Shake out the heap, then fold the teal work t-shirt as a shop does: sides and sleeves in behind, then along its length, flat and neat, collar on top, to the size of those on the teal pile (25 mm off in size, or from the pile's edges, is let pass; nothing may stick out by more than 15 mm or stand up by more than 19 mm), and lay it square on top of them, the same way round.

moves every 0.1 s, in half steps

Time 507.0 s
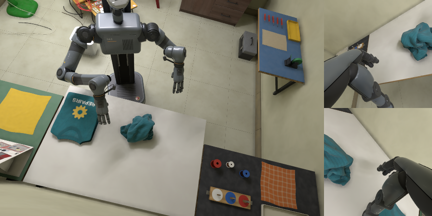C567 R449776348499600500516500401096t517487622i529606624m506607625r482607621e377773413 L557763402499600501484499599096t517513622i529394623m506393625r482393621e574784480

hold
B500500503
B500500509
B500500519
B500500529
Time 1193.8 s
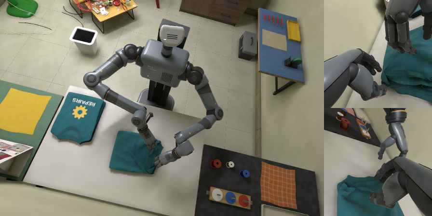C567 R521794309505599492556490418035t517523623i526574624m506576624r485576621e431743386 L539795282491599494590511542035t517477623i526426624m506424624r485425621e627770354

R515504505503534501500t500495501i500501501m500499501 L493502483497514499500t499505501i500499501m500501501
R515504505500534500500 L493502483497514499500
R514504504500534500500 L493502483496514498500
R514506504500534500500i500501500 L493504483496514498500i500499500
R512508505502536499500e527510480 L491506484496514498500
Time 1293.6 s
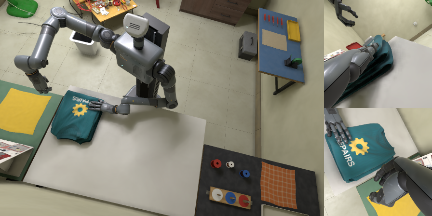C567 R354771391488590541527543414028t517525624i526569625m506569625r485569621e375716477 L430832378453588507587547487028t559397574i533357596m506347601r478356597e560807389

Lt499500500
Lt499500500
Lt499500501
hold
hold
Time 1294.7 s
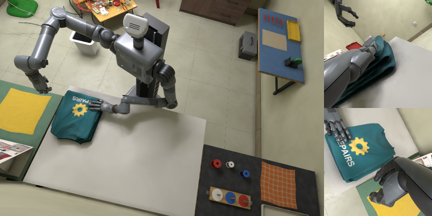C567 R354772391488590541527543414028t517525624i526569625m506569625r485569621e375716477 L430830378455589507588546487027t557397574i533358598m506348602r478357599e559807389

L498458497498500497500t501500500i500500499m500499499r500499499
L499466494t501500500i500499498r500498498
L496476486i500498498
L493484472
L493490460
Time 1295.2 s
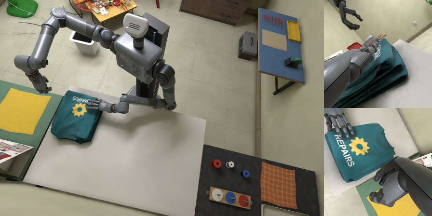C567 R354772391488590541527543414028t517525624i526569625m506569625r485569621e375716477 L429821375456590506589544487028t558397574i533357596m506347602r478356597e556807385

L493492451
L492494449
L490498450e486492471
L490502450e486494476
L491506452
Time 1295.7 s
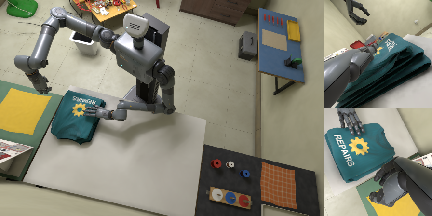C567 R354772391488590541527543414028t517525624i526569625m506569625r485569621e375716477 L427820361456590506589544487028t558397574i533357596m506347602r478356597e553804376

L493512460
L496516472
L499526487
L500536493
L501538497
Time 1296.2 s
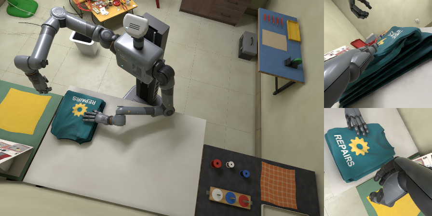C567 R354772391488590541527543414028t517525624i526569625m506569625r485569621e375716477 L426827354456590506589544487028t558397574i533357596m506347602r478356597e552803372

L502532499
L502522499
hold
hold
Li500501501
hold
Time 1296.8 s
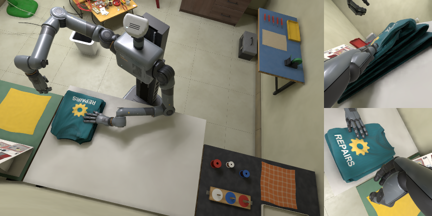C567 R354772391488590541527543414028t517525624i526569625m506569625r485569621e375716477 L426831354456590506589544487029t558397574i533356596m506347601r478356597e553803373

hold
L500504500i500502502
L500508500
L500508500m500501501
hold
L502508499
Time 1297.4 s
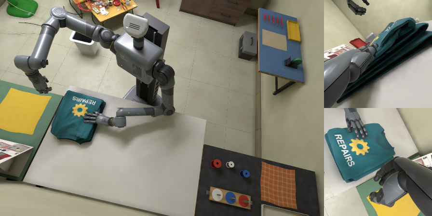C567 R354772391488590541527543414028t517525624i526569625m506569625r485569621e375716477 L426832354456589506588545487028t558397574i533357595m506347601r478356597e553803373

Lr500500499
L500508500i500502503
L500510500i500503504
Lt501500499
L502510499m500502502r500501501
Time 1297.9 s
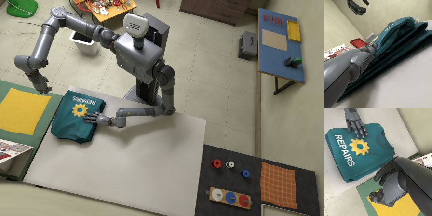C567 R354771391488590541527543414028t517525624i526569625m506569625r485569621e375716477 L426832354455589507588545487029t557396574i533356595m506346601r478355596e553803373

Li499504504
Li499504505
Li499505505r500501501
L503510501t501501501r500501502
hold
Li499505505m500502503
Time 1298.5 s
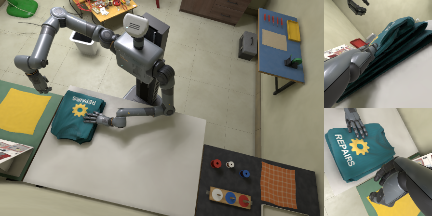C567 R354772391488590541527543414028t517525624i526569625m506569625r485569621e375716477 L426833354455589507588546487029t558397574i533357595m506347601r478356597e553803373

L502510499500500496500i499505506
hold
hold
L500490500
L500478500i499506506
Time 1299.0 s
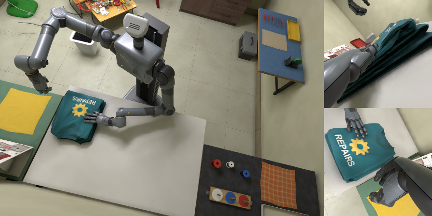C567 R354772391488590541527543414028t517525624i526569625m506569625r485569621e375716477 L426831354456589507588545487027t558397574i533359598m506348603r478356598e553803373

L501466497t501500500
L501454497i500502502m500500499r500500499
L501456497t499500500i500499499m500499498r500499499
L500468496499500498500t499500500i500496496
L501480481t499500500
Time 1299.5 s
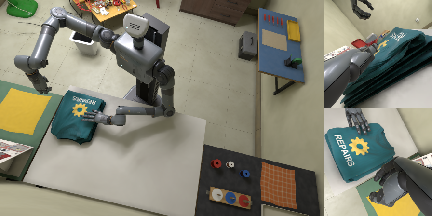C567 R354772391488590541527543414028t517525624i526569625m506569625r485569621e375716477 L426821353457590506589543487027t558397574i533359598m506348602r478355597e552802371

L502486467501500497500i500497497
L504490454
L503492445501500497500
L502494443
L502496443498498497500
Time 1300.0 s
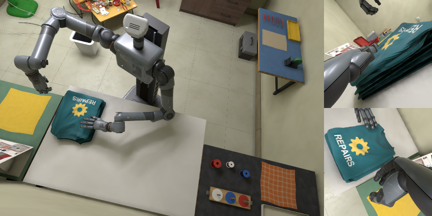C567 R354772391488590541527543414028t517525624i526569625m506569625r485569621e375716477 L427819339459591506590541487028t558397574i533357596m506348601r478355597e551798363

L504498442498498497500
L504500442500500496500
L505502444500500496500
L504504447500500496500
L503508461500500496500
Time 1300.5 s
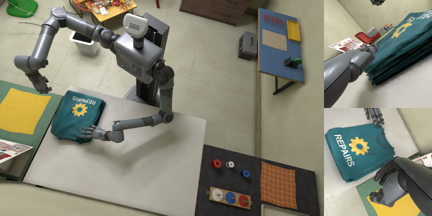C567 R354772391488590541527543414028t517525624i526569625m506569625r485569621e375716477 L428820324463593506592537487028t558397574i533357596m506348601r478356597e547793355

L500512477498500497500
L499526487
L500540496
L502540499
L502530499
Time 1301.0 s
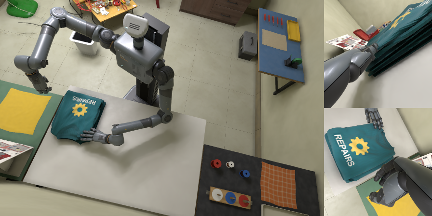C567 R354772391488590541527543414028t517525624i526569625m506569625r485569621e375716477 L428828322465593505592536487028t558397574i533357596m506348601r478356597e545793355

L500516500
hold
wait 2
L502502499
L502504499
L500506500
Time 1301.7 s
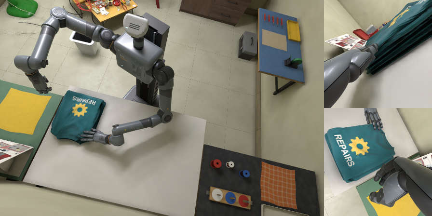C567 R354772391488590541527543414028t517525624i526569625m506569625r485569621e375716477 L428830322464593505592536487028t558397574i533357596m506347601r478356597e545793356

L500506500
hold
L503502498i500501501
L505500497m500500501
L507500496
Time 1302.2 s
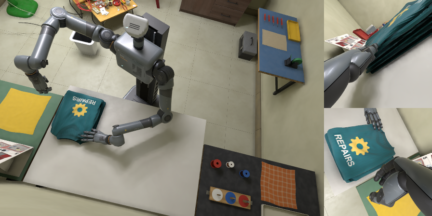C567 R354772391488590541527543414028t517525624i526569625m506569625r485569621e375716477 L429831321464593505592536487029t558397574i533357596m506346600r478356597e546794356

L509500495i500501502
L509500495
L510502497i500502502
L508502498m500501501
hold
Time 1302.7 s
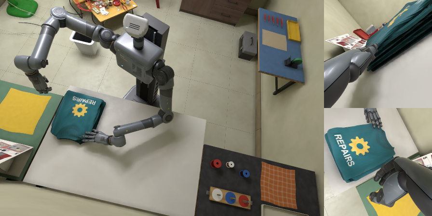C567 R354772391488590541527543414028t517525624i526569625m506569625r485569621e375716477 L431831321464593505592536487029t558397574i533357596m506346601r478356597e547793356

Lm500502501
hold
hold
hold
R500502500497500499500t500499500 Li500502502m500501502
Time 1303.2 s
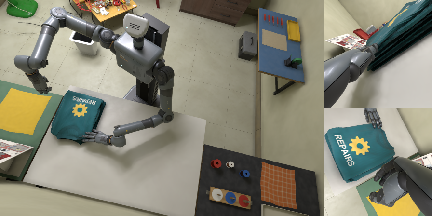C567 R354772391488591541527543413028t517525624i526569625m506569625r485569621e375716477 L431831320464593505592536487028t558397574i533357596m506347601r478356597e547793356

R498512497495506496500t500494500i501506500m500506500r499506500 L502496499
R494524494492512493500t500488500i501511500m500512500r499512500 L502488499
R492538493487516489500t500484500i501515500m500516500r499513500 L502480499
R491546492482522485500t500483500i502517500m500517500r499515500 L502474499
R491548492480524486500t500482500i502517500m500517500r498517500 L500468500i500499499m500499499
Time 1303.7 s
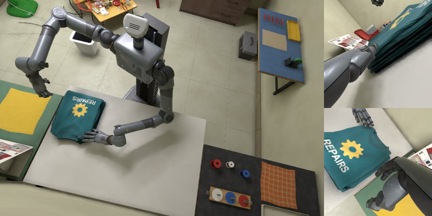C567 R353781389502595531517530406067t517505624i527589625m506589625r484588622e375718479 L432826320464593505592536487027t558397574i533359598m506348603r478356597e548792355

R491548492480524486500t500482499i502517500m500517500r498518500 L500466500
R494548490480522486500t500485498i501514499m500515500r499514500 L501464502501498497500
R494546490481522488500r499509499 L502462503501494495500e501498497
R496544489484522488500r500505499 L503460512501484490500
R498544489487522489500 L502456527501476486500
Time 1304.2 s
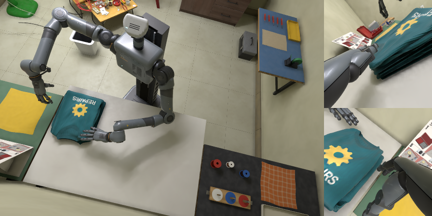C567 R352794385519597512498513401096t517488622i529606624m506607625r482606621e376721482 L432816322470595503595530495028t558397574i533358597m506347602r478356597e549791354

R502542487488522491500 L505450541501474481500
R501542486489522493500 L508448551501472481500
R501540486491522492500 L510448557501472481500
R503538489490522490500 L509448560503472482500
R502534492489520493500 L509448555503472482500
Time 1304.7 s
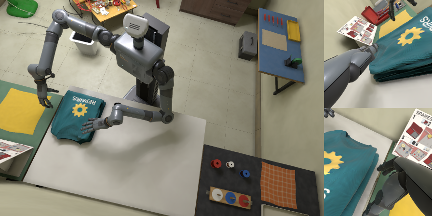C567 R352805381528596498478504403096t517487622i529606623m506607625r482607621e375724482 L435802336487599498597513522028t558397574i533358597m506347602r478356597e547792355

R502532496490516494500 L507450552503472482500
R503528498494510497500 L506456550506474483500
R503526498 L505458545511474482500
R502524496500500500500 L503458542511474482500
R501524497e496506489 L499458542511474482500
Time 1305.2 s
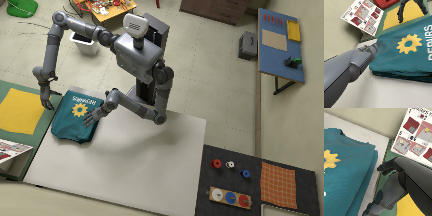C567 R353812380530595493472501404096t517487622i529606623m506607625r482607621e374727482 L437789349503600504588495546028t558397574i533358597m506347602r478356597e534790352

R502522499e497504490 L499460542511474482500
R502520499e497504490 L500462544511474482500e440464477
R502518499 L498464545511474482500e450446464
R501514497 L498464540511474482500e463420447
R502512499 L497472532508480486500e479416447
